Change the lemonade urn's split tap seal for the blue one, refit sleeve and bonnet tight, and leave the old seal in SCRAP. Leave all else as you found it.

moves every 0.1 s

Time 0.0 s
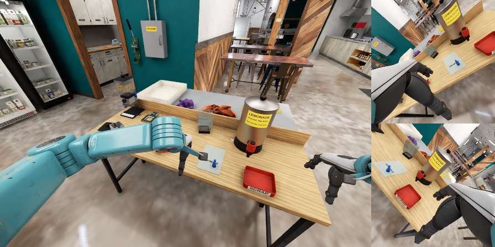C536 R601600312500600500523500597096t515488623i521606624m504606625e615591230 L498601335500600500478500403096t515512623i521394624m504394625e420570310

hold
B503499500
B512495500
B524489500
B535484500
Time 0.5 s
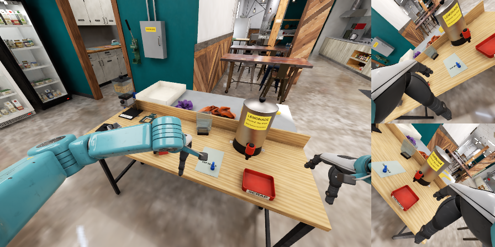C535 R601600312500600500523500597096t515488623i521606624m504606625e614591229 L498601335500600500478500403096t515512623i521394624m504394625e420570309

B544480500
B551477500
B555474500
B557474500
B556474500
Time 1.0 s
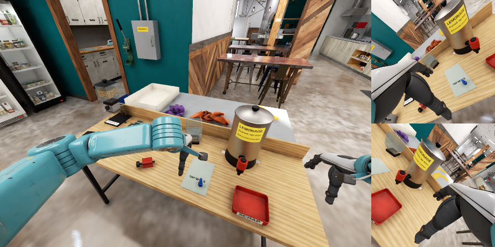C536 R601601312500600500523500597096t515488623i521606624m504606625e612591227 L498601335500600500478500403096t515512623i521394624m504394625e418570307

B553476500
B547479501
B539483501
B529487500
B517492500
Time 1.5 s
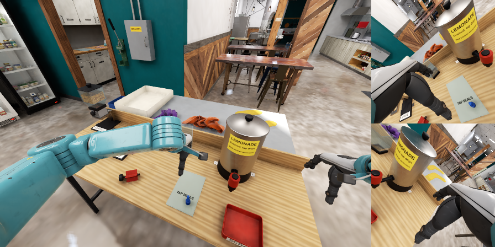C536 R601601312500600500522500597096t515488623i521606624m504606625e614591229 L498601335500600500478500403096t515512623i521394624m504394625e420570309

B506497500
hold
hold
hold
hold
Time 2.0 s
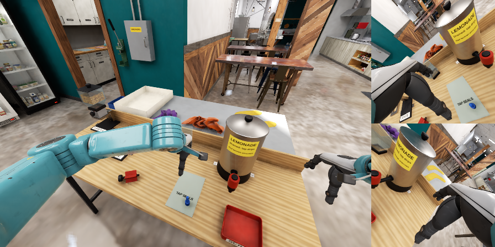C536 R601601312500600500523500597096t515488623i521606624m504606625e615591230 L498601335500600500478500403096t515512623i521394624m504394625e420570310

hold
hold
hold
hold
Li501500500m501500500
Li502500500m502500500
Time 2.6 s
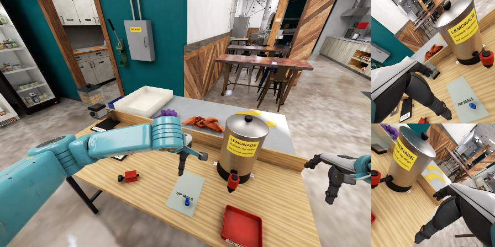C536 R601601312500600500523500597096t515488623i521606624m504606625e615591230 L498601335500600500478500403096t515512623i521394624m504394625e420570310

hold
Li502500500
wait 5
Ri501500500m501500500
Ri502500500m502500500
hold
hold
hold
Ri501500500
hold
R498500501500502500500t500503501i500494501m500497500 L498500501500501500500
R492501504500508500500t500508501i500488501m500491500 L491501505500506500500
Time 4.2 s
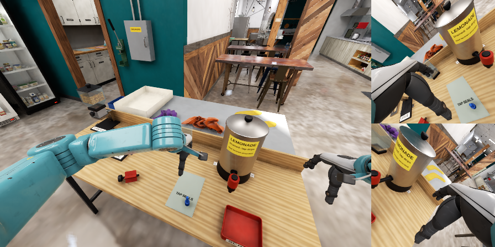C536 R601601312500600500523500597096t515488623i524604625m506606625e614591230 L498601335500600500477500403096t515512623i524395624m506394625e420570310

R485501507500514500500t500511501i500486501m500488500 L483501509500511500500
R480501509500518499500t500512500i500488500m500488500 L477501513500514500500
R478501509500519499500t500511500i500490500m501488500 L474502515500516500500
R479501509500520500500t500510500i500496500m501490500 L473502515500517500500
R480502509500520500500i500497500m500495500 L474502515500517499500
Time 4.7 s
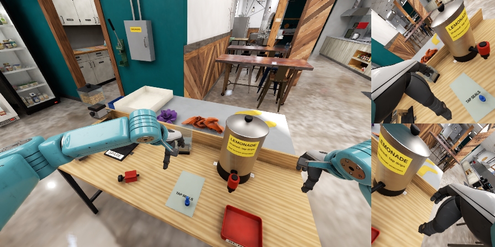C536 R592601316500600500549500587069t515504624i524586626m506589625e606594242 L488602341500600500456500410096t515512623i524395624m506394625e404567304

R479502509500519500500t500502500i500499500m499500500e488496526 L477502513500515499500
R478501510500518500500t500512500i500493500m500495500e512469525 L481501511500512500500
R479501510500518500500t500504500i500498500m500497500e526445528 L489500507501507500500
R482503508500520501500t501515499i500493500m500491499e522437530
R482504507500520501500t500495500i500503500m500501500e509442532
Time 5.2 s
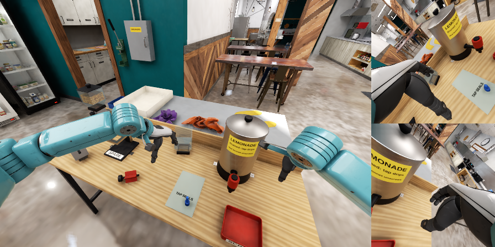C536 R580602322501600500578500563051t515515624i524581626m506582625e610577257 L478602347500600501439501421096t515512623i524395624m506394625e396565300

R481502508500520501500e497449532
R480502509500520501500e486457532
R480502509500520501500e480464530
R480502508500520500500e476471528
R480501509500520500500e472476526
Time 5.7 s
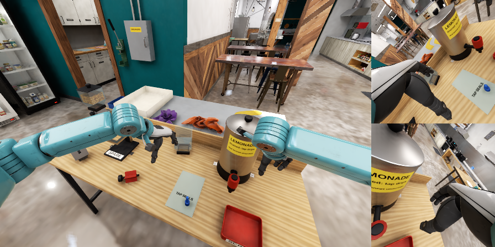C536 R571603326500600500594500535059t515510625i524584626m506584625e603556273 L479602346500600501439501421096t515512623i524395624m506394625e396565300

R479501509500520500500e470480523
R479501509500519500500e469484520
R479502509500519500500e468488518
R480502509500520500500e469490515
R480502509500520500500e467492514
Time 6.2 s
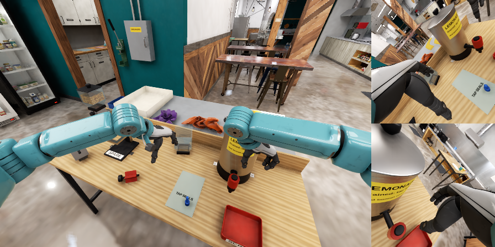C536 R560604331500600500600500496060t515509625i524584626m506584625e587548284 L479602346500600501439501421096t515512623i524395624m506394625e396565300

R480501510500519500500e466494512
R479502509501519500500e464497511
R480505508501518500500e466500508
R485513506500514500500e472504505
R491519504500509500500e479504503
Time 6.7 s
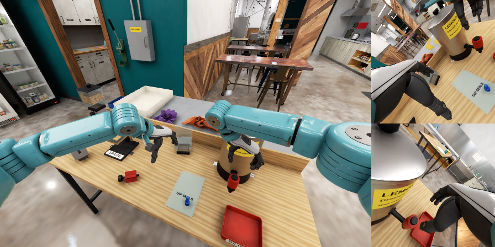C536 R550607335500600500593499464060t515509625i524584626m506584625e569547289 L479602346500600501439501421096t515512623i524395624m506394625e396565300

R496514502
hold
hold
hold
hold
hold
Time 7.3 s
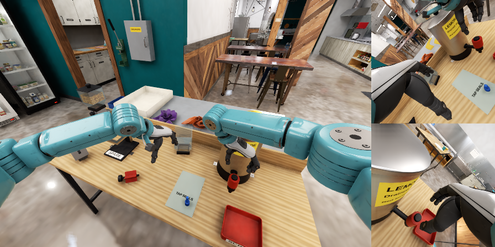C536 R549610336501600500592499461060t515509625i524584626m506584625e566548289 L479602346500600501439501421096t515512623i524395624m506394625e396565300

hold
L500501499
L500501499499500500500
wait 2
R500501500 L500500500
R500506501e503515500 L500505500e501511500
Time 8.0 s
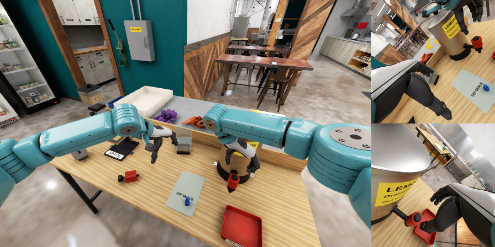C536 R549610336501600500592500461060t515509625i524584626m506584625e566548289 L478603346500600500439500421096t515512623i524395624m506394625e396565300

R500514501e505526501 L500514500e503528500
R501523500e506529503 L500523500e505540500
R501526501e505525504 L500526501e505542499
R500525500e504522504 L500526500e505540499
R500521500e505519505 L500521500e505536500
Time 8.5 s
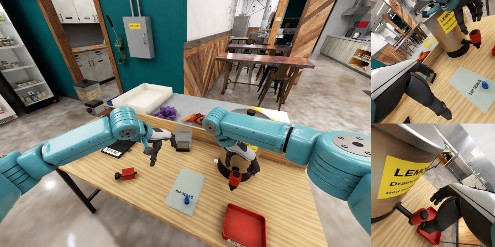C536 R548612333501600500592500461060t515509625i524584626m506584625e568551288 L478604344500600500439500421096t515512623i524395624m506394625e397573297

R500513500e505514504 L500513500e505530502
Le505519501
hold
hold
hold
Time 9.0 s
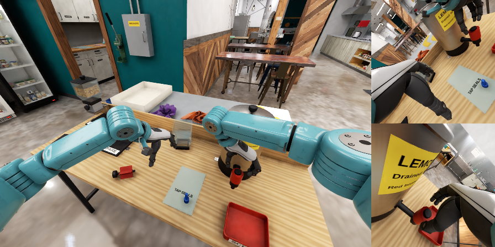C536 R548610332501600500592500461060t515509625i524584626m506584625e569550288 L478602342500600500439500421096t515512623i524395624m506394625e399577296

R500501500 L500501500
Rt500501500m500499500
R500504498500500501500t500505500i500496500m500495500
R499510497e501501500
R500515497t500505500i500496500m500495500
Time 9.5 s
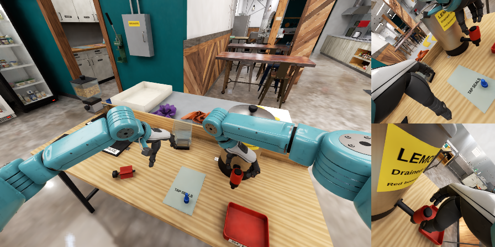C536 R548612331500600500592500461053t515513625i524582626m506581625e569550288 L477602342500600500439500421096t515512623i524395624m506394625e399577295

R500516499t500504500i500495500m500495500
R500516500t500504500i500495500m500495500
R499516500t500504500i500495500m500495500
R500511500t500504500i500495500m500495500
R500505500t500504500i500494500m500495500
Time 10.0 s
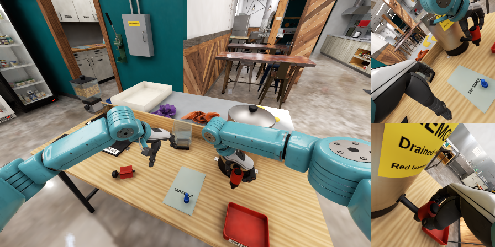C536 R547619331500600500592500461041t515518625i524575626m506573625e568554288 L477602342500600500439500421096t515512623i524395624m506394625e399577295

Rt500504500i500494500m500495500
Rt500499500i500497500m500499500
Rt500506499i500497499m500497499
Rt501514497i499494498m500494498
Rt502521495i499490498m500491497
Ri499490498
R500500500500486500500t502520496i499489498m500489497
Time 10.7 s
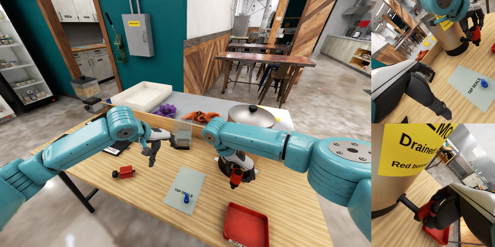C536 R548620331500600500593500462035t515521624i524572625m506571625e568554288 L477602342500600500439500421096t515512623i524395624m506394625e399577295

R500500500500465500500
R500500500500452501500e529483495
R500500502500448501500t496519495i499488497m500492497
R500500502500447500500
R499500501501447500500e535482488
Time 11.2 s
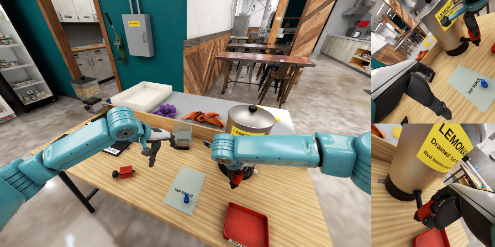C536 R548620331500600500593500536035t516521624i524571625m506570625e582547285 L477602342500600500439500421096t515512623i524395624m506394625e399577295

R499500500500447501500
R499500499500448501500e536485482
R498500499500448501500
R498500499500448500500e534489478
R498500499500448500500
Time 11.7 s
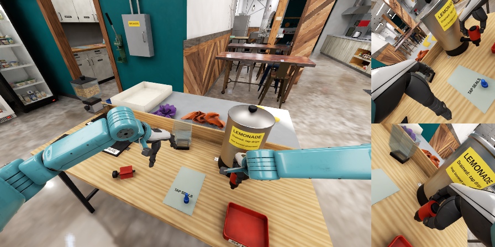C536 R548620331500600500516500599035t514522624i524572625m506571625e600540275 L477603342500600500439500421096t515512623i524395624m506394625e398577295

R498500498500449501500t503519496m500489497e523487481
R498500498499454501500
R498500498499461501500
R498501497499465501500
R498501497499471501500
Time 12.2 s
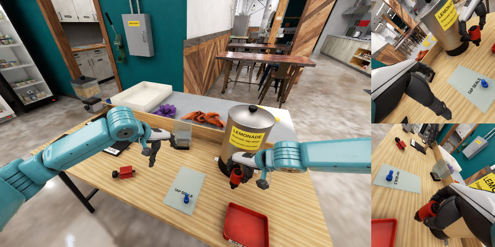C536 R548620331500600500449500586035t513522624i524572625m506572626e605531270 L477602342500600500439500421096t515512623i524395624m506394625e398577295

R499500498500480500500e483479508 Le500500500
R499500499500486500500t506518496m500488496
R498500499499487500500
R498500499499486501500
R498500498499486501500
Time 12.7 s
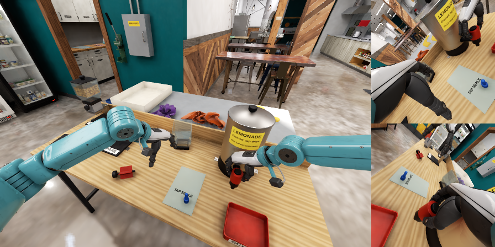C536 R548620331500600501425499567035t515521624i524572625m506571625e605533270 L477602342500600500439500421096t515512623i524395624m506394625e398577295

R498500498499486500500e512530493
R498500498499483500500e508534495
R498500498499472500500e501543499
R499500497499463500500
R499500497499472501500
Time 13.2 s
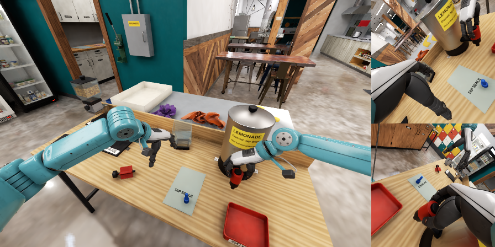C536 R548620331500600502403500524035t516521624i524571625m506570625e608551269 L477603342500600500439500421096t515512623i524395624m506394625e399577295

R498500497498487501500
R499500497498497501500
R499500497
hold
Rt501511498i499494499m500494498
R499500497499501500500t500501500i500499500m500499500
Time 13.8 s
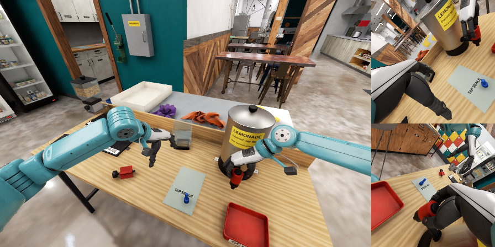C536 R548620331500600501402499519035t516521624i523571625m506570625e606553270 L477603342500600500439500421096t515512623i524395624m506394625e399577295

R499500497499503500500t500499500i500501500m500501500
R499500497498507500500t500499500i500502500m500502500
R500501498498514500500t501499500i500502500m500502500
R500501499499524500500t501498500i500503500m500502500e509483494
R500500500499531500500t501497500i500503500m500503500
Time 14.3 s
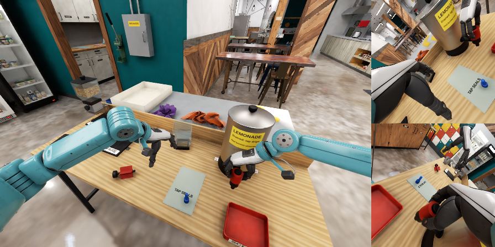C536 R548620331501600500407500538041t515518625i523574625m506574626e609550268 L477603342500600500439500421096t515512623i524395624m506394625e399577295

R500499500499533501500m500503500e503468498
R500499499500530501500
R499500499500527501500t500500499e498479500
R498500499499526501500t500501500e503501497
R499500500499527500500e507518495
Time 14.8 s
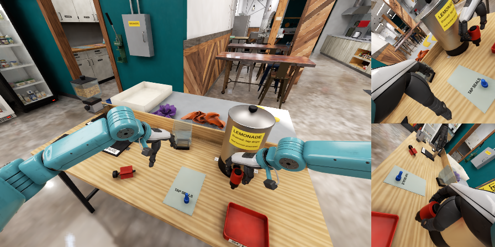C536 R547620331500600499439500579045t516516624i523576625m506577626e609539267 L478603342500600500439500421096t515512623i524395624m506394625e399577295

R500501500500534499500e506532495
R501500502500546500500
R501499502501555500500
R500499502501557500500t499500500
R500499502501557499500e466514526
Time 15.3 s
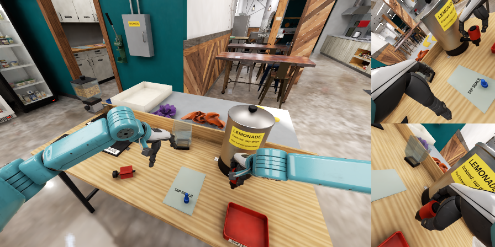C536 R547620331499600499515501599045t516517624i523577625m506577626e606553270 L477603342500600500439500421096t515512623i524395624m506394625e399577295

R500500501500558499500e460510528
R500500500499558499500e456507527
R500500500499557500500
R500501500499557499500e455504519
R500501499499557499500e455498517
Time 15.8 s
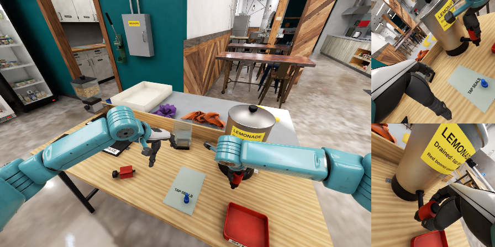C536 R548620331499600500593501538045t515517624i523576625m506577626e585557283 L477602342500600500439500421096t515512623i524395624m506394625e399577295

R499499500500557499500e457492515
R500500500500556499500e461492511
R500500500500542499500e471493507
R500499500500520500500
R500499500500505500500
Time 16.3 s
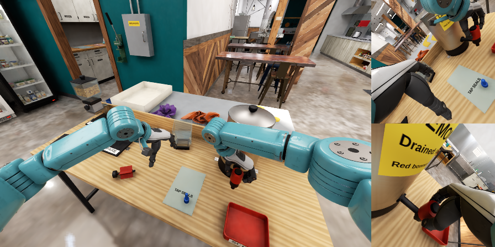C536 R548619331500600500592500460045t515517624i523577625m506577626e568554288 L478602342500600500439500421096t515512623i524395624m506394625e399577295

hold
hold
R501501500500499500500t500503500i500497500m500496500
R501501500t500505500i500495500m500494500
R501501500500499500500t500505500i500495500
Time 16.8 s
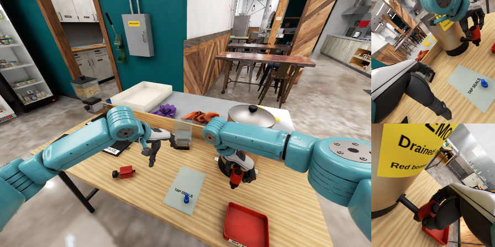C536 R548620331500600500592500461039t515519625i523573625m506573626e568554288 L477602342500600500439500421096t515512623i524395624m506394625e399577295

R500500501500498500500t500499500i500495500m500494500
Rt500501500i500499500m500499500
R500500500500495500500t501509498i500496499m500496498
R499500500500476500500t501518496i499493498m500493497
R500500501501456500500t501521495i499491498m500491497
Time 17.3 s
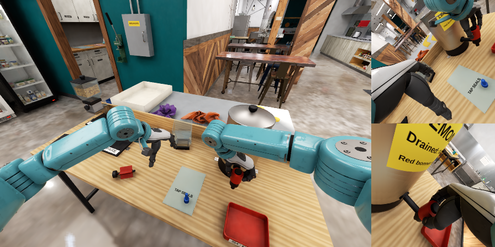C536 R548620331500600500599500484036t516521624i524572625m506572625e571553287 L478602342500600500439500421096t515512623i524395624m506394625e399577295

R500499500501445501500i499490498m500490497e535481493
R500499500500442501500
R500499500500442500500e538480487
R499499500500443500500m500490497
R499499500500443500500e540484480
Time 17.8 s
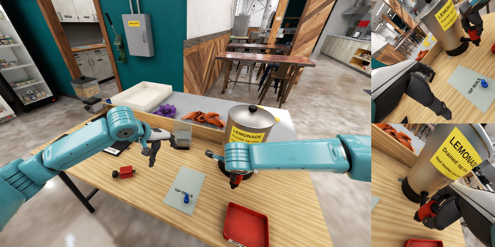C536 R548620331500600500565500576035t515521624i524572625m506571625e590544281 L477602342500600500439500421096t515512623i524395624m506394625e399577295

R499499499500442501500
R499500499500442501500e538487474
R498500499500443501500
R498500498499447500500
R498501497499451500500e506479492
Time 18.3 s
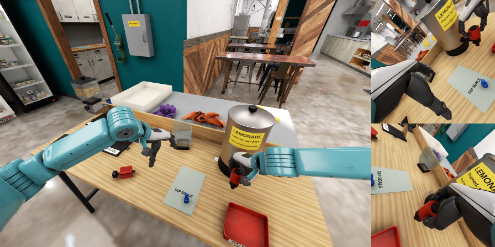C536 R548620331501600500471500596035t514522624i524572625m506572625e606538270 L477603342500600500439500421096t515512623i524395624m506394625e398577295

R498500497499459501500
R499500498499472501500
R499500499499481501500t504517496i499489497m500487496e488484507
R499500499500484500500
R498500499500485500500
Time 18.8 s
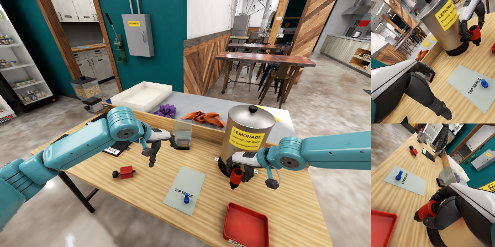C536 R548620331500600501433499574035t514522624i524572625m506572625e603529271 L478603342500600500439500421096t515512623i524395624m506394625e399577295

R498500499499485500500
R499500498499484500500
R499500498499479500500e511541495
R499500499499469500500e505550497
R499500498498462501500t503519496i498490498m500490497e494549504
